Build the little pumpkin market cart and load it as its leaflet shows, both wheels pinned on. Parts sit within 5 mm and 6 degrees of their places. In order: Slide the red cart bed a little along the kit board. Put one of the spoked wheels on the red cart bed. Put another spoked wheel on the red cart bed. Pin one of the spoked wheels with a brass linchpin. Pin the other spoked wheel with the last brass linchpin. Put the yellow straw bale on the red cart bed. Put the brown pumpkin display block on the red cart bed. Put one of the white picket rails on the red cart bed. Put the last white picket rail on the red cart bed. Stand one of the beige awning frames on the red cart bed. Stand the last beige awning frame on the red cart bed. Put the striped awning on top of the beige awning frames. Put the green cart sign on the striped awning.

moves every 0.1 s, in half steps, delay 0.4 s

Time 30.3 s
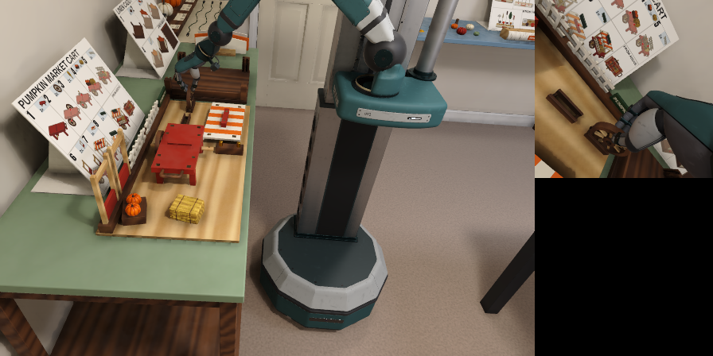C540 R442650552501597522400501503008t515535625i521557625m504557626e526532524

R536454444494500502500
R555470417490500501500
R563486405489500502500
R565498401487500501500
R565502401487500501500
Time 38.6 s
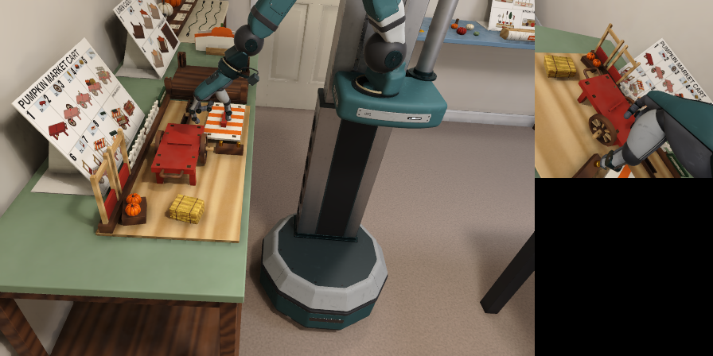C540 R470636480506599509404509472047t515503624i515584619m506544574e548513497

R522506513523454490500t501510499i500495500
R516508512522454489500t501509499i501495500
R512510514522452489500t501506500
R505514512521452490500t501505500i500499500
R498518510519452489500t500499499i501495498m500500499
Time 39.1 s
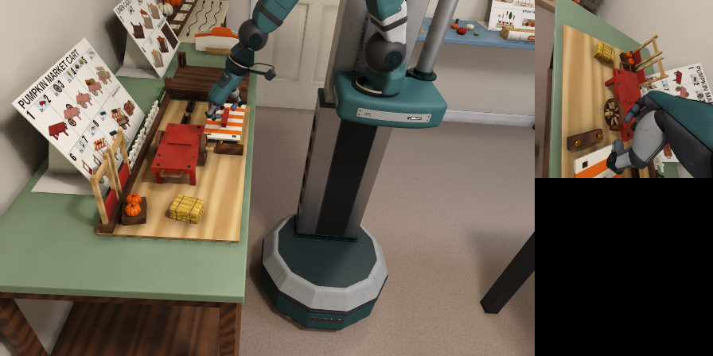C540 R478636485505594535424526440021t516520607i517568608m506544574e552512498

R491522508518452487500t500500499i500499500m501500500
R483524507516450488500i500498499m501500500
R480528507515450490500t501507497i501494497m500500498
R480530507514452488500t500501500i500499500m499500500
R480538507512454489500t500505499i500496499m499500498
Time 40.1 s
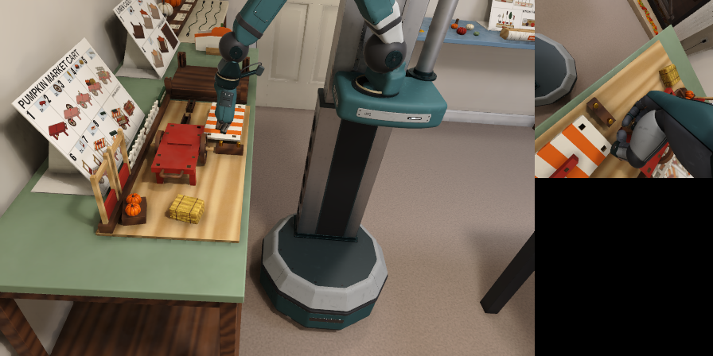C540 R475646490479579557499558419004t518533605i518559606m506543573e538519495

R502502499
hold
hold
R500500500
hold
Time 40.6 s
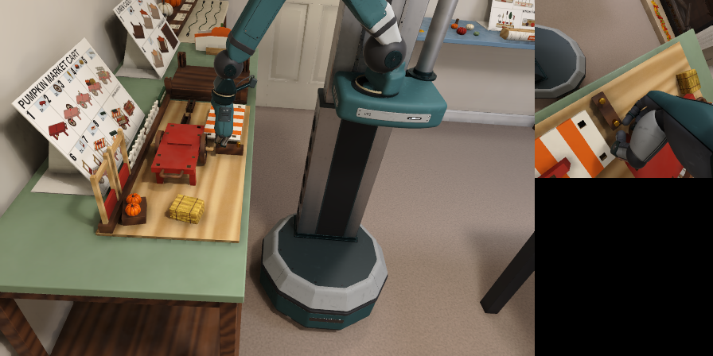C540 R473656491475579556510560421006t518532606i518562607m506543575e531526493

hold
Rt500506507m499498492
hold
Rt500506506m499498493
Rt499502505m500498495
Rt499500505
Rt499498504
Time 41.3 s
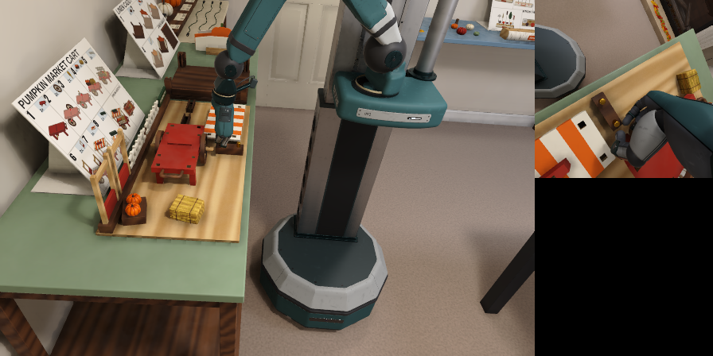C540 R473657491475579556509560421003t518534610i518562607m506542571e531526493

Rt499498504
Rt499497503
Rt499498503
Rt499498502
Rt500498502
hold
R500502500t500498501
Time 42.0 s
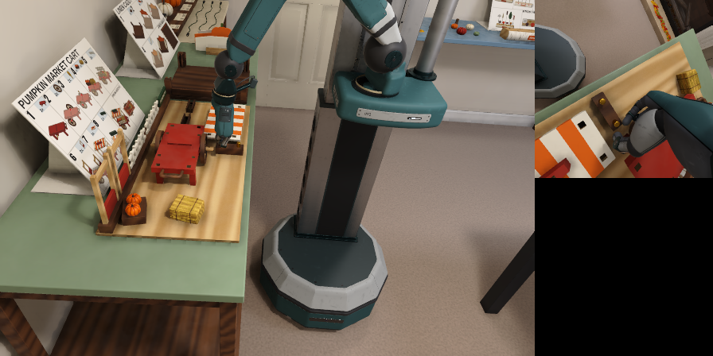C540 R473657491475579556509560421003t516533622i518562607m506540564e531526493

R500516500
R500530500t499498501
R501536502
R501530502
R501516502t500499501
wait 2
R500500500t500486500
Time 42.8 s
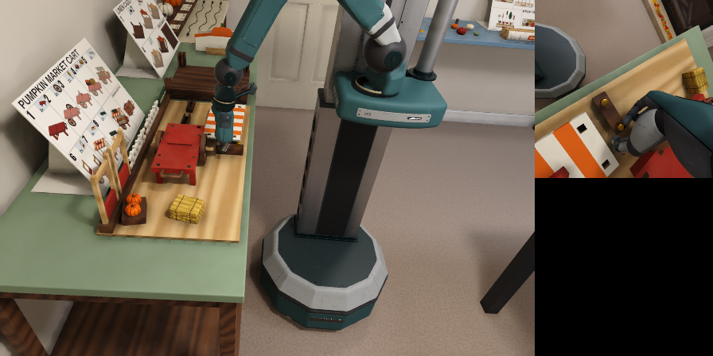C540 R473662491475579556509560421006t515531623i518562607m506540564e528528493

Rt500502500
Rt502519497
Rt501520498
Rt501517497
hold
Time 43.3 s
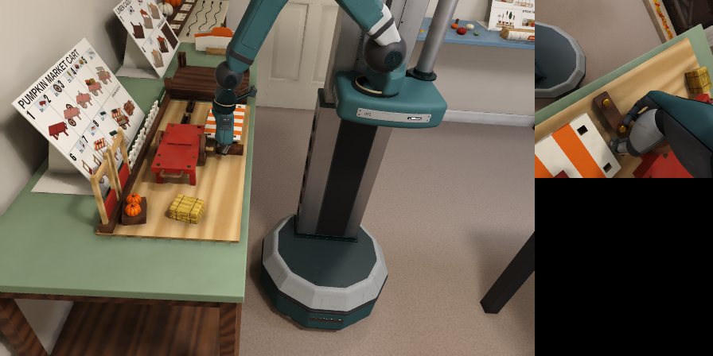C540 R474664491475579556509560421012t515524624i518562607m506540564e526530493

Rt501513495
Rt503513495
Rt503513495
hold
hold
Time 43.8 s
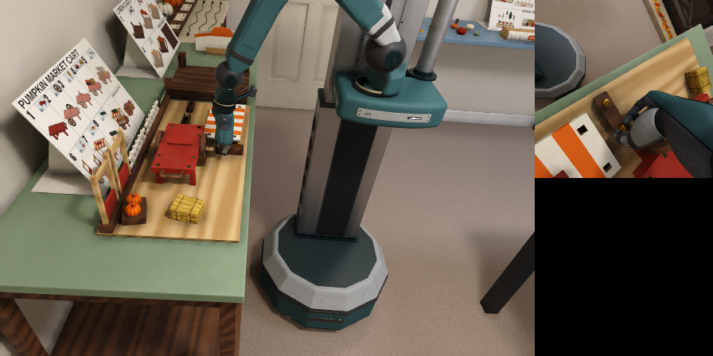C540 R473664491475579556509560421000t516542623i518563608m506540564e526530493

R500484503
R498464504
R498438504500502500500
R497422503499506498500
R483408499496526495500
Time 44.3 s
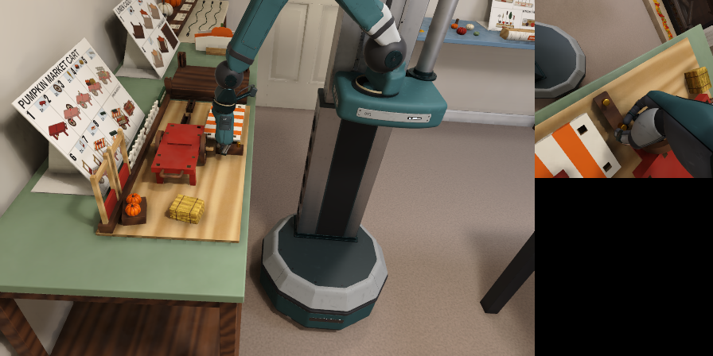C540 R474663491475579556509560421000t516544622i518564608m506540564e527530493

R468406494496546493500
R457430493494562490500
R452462494494572490500
R451488495495576488500
R452498494496576490500
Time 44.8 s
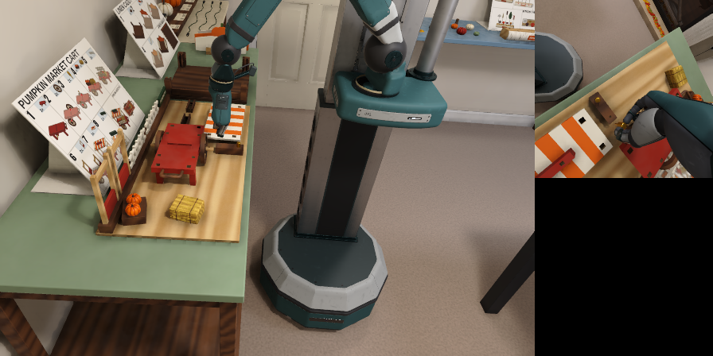C540 R472645491483580558501559419000t517546622i517566609m506540564e535522495

R455502494498576491500
R456502496498576491500
R458502497501576492500
R456502496501576492500
R458500494502574493500
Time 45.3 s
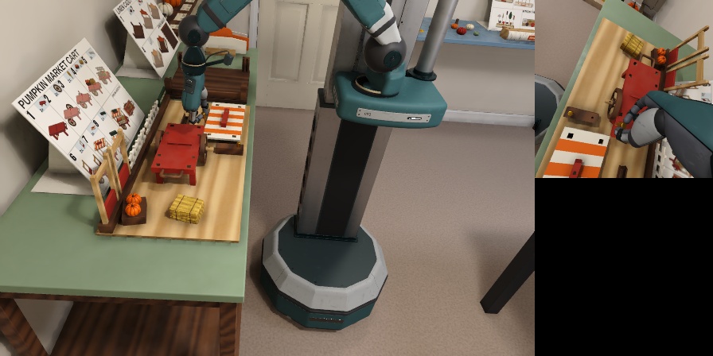C540 R461638489527582551456558431000t517546622i517566609m506540564e530526495

R461500495503574492500
R462500496503576492500
R464502495505576493500
R465502493506576492500
R464500492506576492500
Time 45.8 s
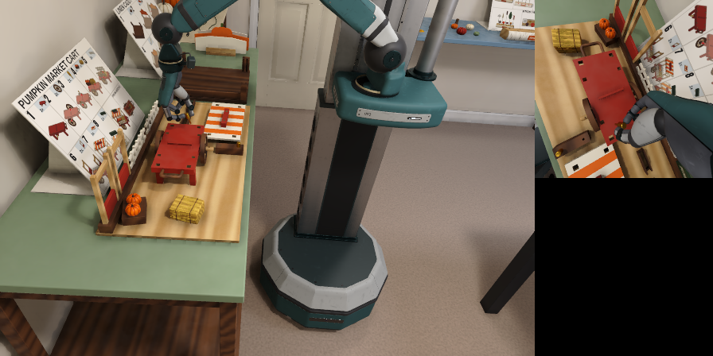C540 R452638487559578521427563472000t517546622i517566609m506540564e520537496

R464500492509574492500
R467500492509574492500
R468500491512574492500
R467500489513574494500
R465500488515574492500
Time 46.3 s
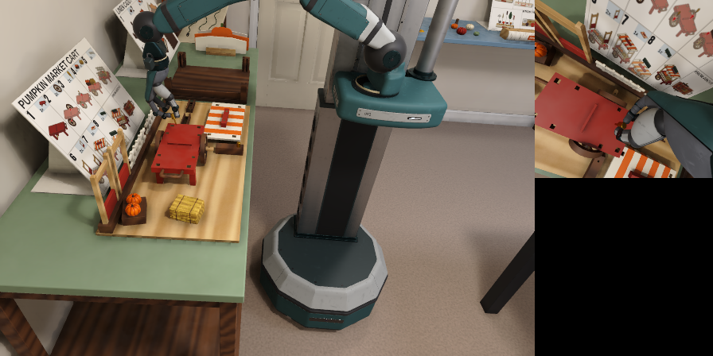C540 R442638484566573482432568526000t517546622i517566609m506540564e512547497

R467502486515574492500
R468514485516572494500
R471530485516566494500
R481552490512544495500
R489564496506522498500
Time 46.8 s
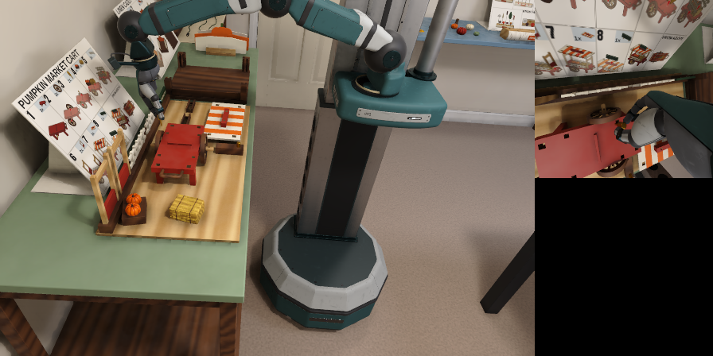C540 R433638480548573451469566568000t517546622i517566609m506540564e507558497

R497546500
R500518500
R500502500
hold
hold
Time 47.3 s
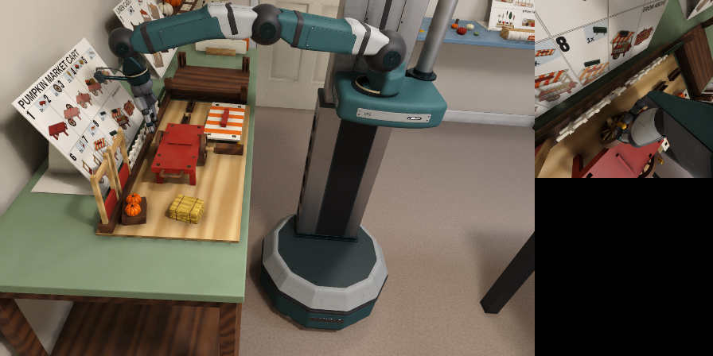C540 R427649478529577443502559581000t517546622i517566609m506540564e502575495

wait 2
R503502497
R506504495
R506506495
R505506496
R503508497
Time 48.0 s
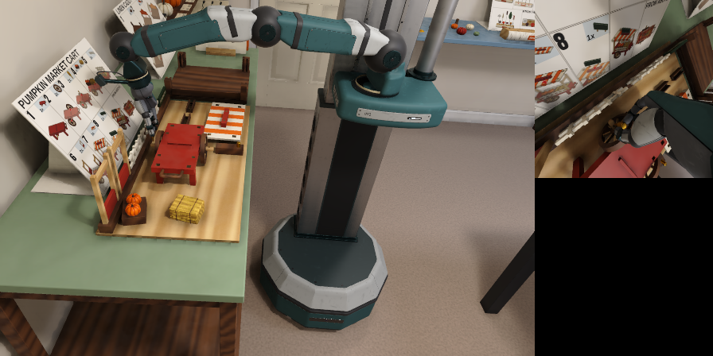C540 R427650478529577443502559581000t517546622i517566609m506540564e502576495

R502508499
hold
R500502500
hold
hold
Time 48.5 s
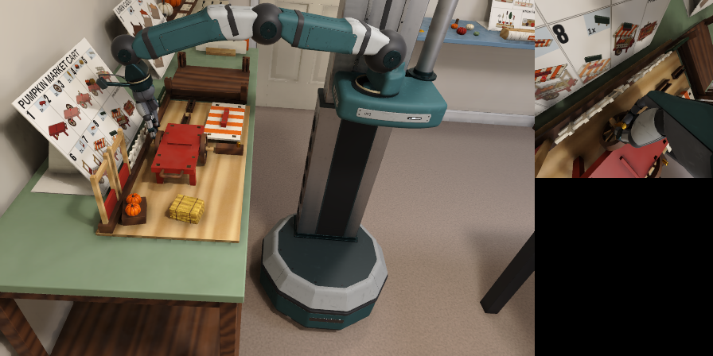C540 R428651477529577443502559581000t517546622i517566609m506540564e503574494

hold
R502502496
R501504492
R500508494500500500500
R500514497
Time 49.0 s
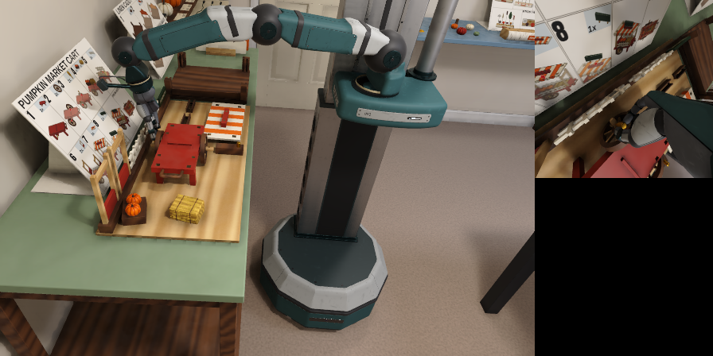C540 R428652476529577443502559581000t517546622i517566609m506540564e502575494

R500516500
R500516500
hold
R500508500
Rt501501499
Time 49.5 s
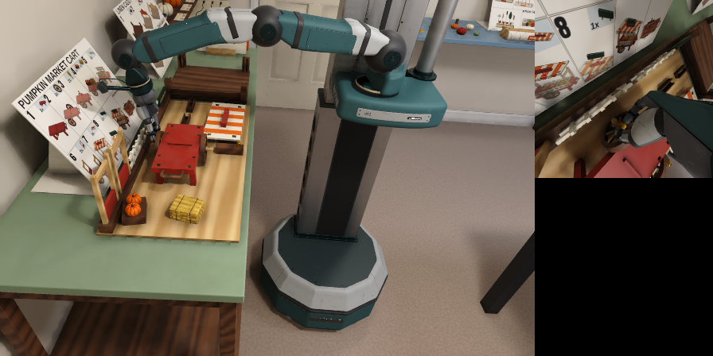C540 R428654476528577443502559581000t517546622i517566608m506540564e502576494

Rt501499499m499501501
Rt503489504i500500501
Rt506481503i500501500
Rt507479503
Rt504483501
